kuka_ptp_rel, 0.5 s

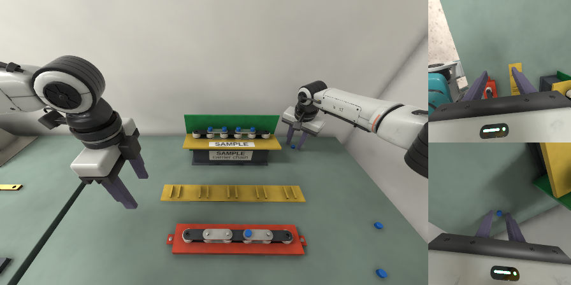R joints 88 19 -103 41 -94 73 -116, 683 -279 25, 20 -16 -97, 64 77 0, 36. L joints 112 58 -101 129 104 -89 -14, 341 220 143, 0 0 -100, 99 11 0, 70. Torso joints 313. Base. Camera 153 9 488, 73 8 -68, 11 -99 0

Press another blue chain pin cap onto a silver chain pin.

R: PTP_REL {A1 -0.91, A2 -0.25, A3 -0.09, A4 -0.56, A5 -0.16, A6 -0.90, A7 -0.31}
